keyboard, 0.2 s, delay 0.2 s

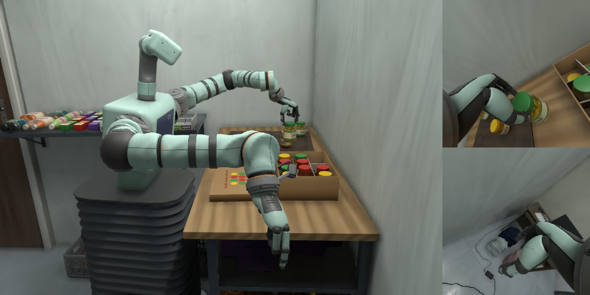R 90 404 579, 0 100 0, 16 1 -99, 38, tips 12 5 104, 13 73 105, 5 37 62. L 269 359 1408, 0 100 1, -96 0 -28, 24, tips 12 -13 105, 12 -63 105, 5 -37 53. Base. Camera 546, -1 31 95, 100 4 0

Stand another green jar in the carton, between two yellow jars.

L> d1 f1 s47 e8 j1 x15
